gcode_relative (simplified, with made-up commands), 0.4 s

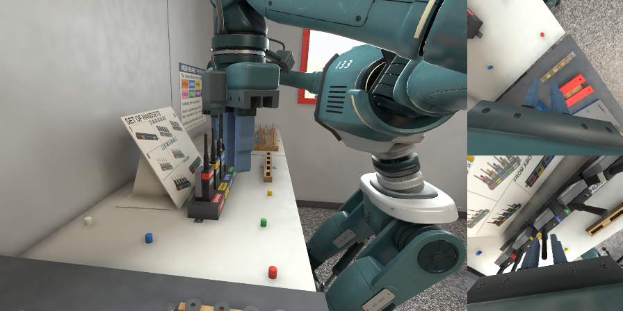R 453 -100 190, 0 0 -100, -50 -87 1, 22. L 329 395 252, 0 0 -100, -57 82 0, 22. Base. Camera 288 727 346, 13 -96 -26, -99 -14 2

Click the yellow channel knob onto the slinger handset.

T1 G91 G1 X-4.1 Y2.3 Z29.7 A0.2 B0.1 C2.4 S22.4
